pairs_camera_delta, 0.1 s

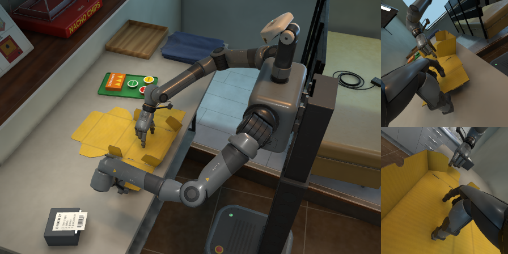R -207 53 1806, -4 72 70, -45 61 -65, 56, tips 17 -4 124, 28 93 125, 6 44 73, -13 40 66. L -270 236 1611, 5 60 80, -29 77 -57, 28, tips 18 -16 108, 27 -76 109, 6 -44 75, -13 -40 67. Base. Camera 2205, 2 -71 -70

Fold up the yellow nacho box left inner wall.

R: position x=+1 y=+12 z=+18 rotation rx=+0.1 ry=+0.3 rz=-0.2 grip=-1 thumb thumb_x=+0 thumb_y=+1 thumb_z=+0 index index_x=+0 index_y=+1 index_z=+0 middle middle_x=+0 middle_y=+0 middle_z=-1 ring ring_x=+0 ring_y=+0 ring_z=+0 | L: position x=-4 y=+10 z=+11 rotation rx=+2.6 ry=-0.5 rz=+0.6 grip=-5 thumb thumb_x=+0 thumb_y=-4 thumb_z=+0 index index_x=+0 index_y=+5 index_z=+0 middle middle_x=+0 middle_y=+0 middle_z=+0 ring ring_x=+0 ring_y=+0 ring_z=+0 | base forward=+0 left=+0 turn_left=+0.0
